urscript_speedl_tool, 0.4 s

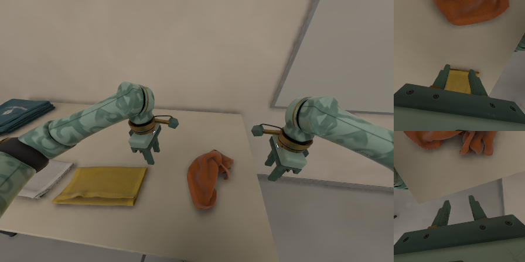R 235 363 239, -4 100 2, 21 -1 98, 44. L -150 358 296, 1 100 0, -12 0 -99, 44. Base. Head 7 40. Camera 1342, 0 64 77, 100 0 0

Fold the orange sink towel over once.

speedl(in_tool([0.049, -0.028, 0.016, -0.14, 0.17, 0.51]), a=5) # right
rq_move(153) # right
speedl(in_tool([0.000, 0.000, 0.000, 0.00, 0.00, 0.00]), a=5) # left
rq_move(153) # left
set_base([0.000, 0.000, 0.000])
set_head([0.00, 0.00])
